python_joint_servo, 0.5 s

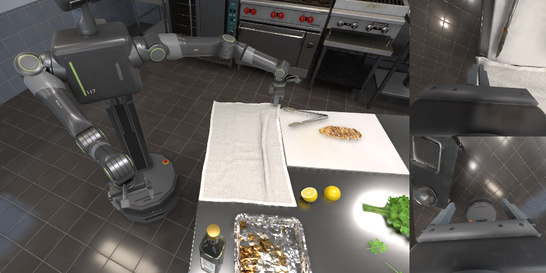R joints 54 -17 64 -5 -116 22, 600 8 71, 0 0 -100, 0 -100 0, 110. L joints -10 80 48 88 -73 19, 268 811 29, 3 7 -100, 89 -45 0, 4. Torso joints 766. Camera 1060 115 834, -64 23 -73, 35 94 -1
right.servo_j([0.937, -0.289, 1.125, -0.091, -2.020, 0.389])
right.gripper.move(0.110)
left.servo_j([-0.172, 1.404, 0.843, 1.536, -1.266, 0.330])
left.gripper.move(0.004)
torso.move(0.766)

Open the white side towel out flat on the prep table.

right.servo_j([0.939, -0.288, 1.121, -0.090, -2.018, 0.390])
left.servo_j([-0.152, 1.390, 0.828, 1.518, -1.275, 0.317])
left.gripper.move(0.032)
